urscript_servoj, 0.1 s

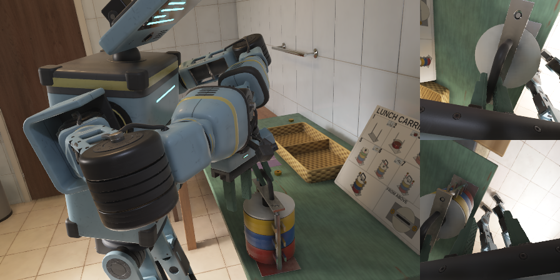R joints 111 56 -96 135 100 -89 -71, 298 -217 1095, -1 -1 -100, -50 -86 1, 45. L joints 113 -6 -103 100 89 -86 34, 351 -73 1067, 29 16 -94, -89 -31 -33, 11. Torso joints 518. Base. Camera 379 -845 1482, -19 91 -36, 98 16 -11
servoj([1.9426, 0.9770, -1.6783, 2.3578, 1.7414, -1.5491, -1.2446]) # right
rq_move(150) # right
servoj([1.9782, -0.0969, -1.7950, 1.7444, 1.5538, -1.5063, 0.5939]) # left
rq_move(230) # left
set_torso([0.518])
set_base([0.000, 0.000, 0.0000])

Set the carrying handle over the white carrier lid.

servoj([1.9744, -0.1163, -1.8004, 1.7167, 1.5671, -1.5225, 0.5765]) # left
rq_move(255) # left
set_base([0.000, 0.000, 0.0001])
